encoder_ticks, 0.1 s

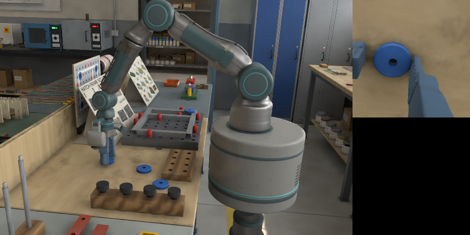R joints -20 52 100 15 28 -11, 545 216 16, -4 11 -99, -29 95 12, 69. Torso joints 254. Base. Camera -217 1200 598, 40 -86 -31, -90 -43 2
1823,2640,3190,2217,2366,1927,69,254,0,0,2048

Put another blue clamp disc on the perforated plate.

1822,2643,3189,2217,2363,1928,47,254,0,0,2048
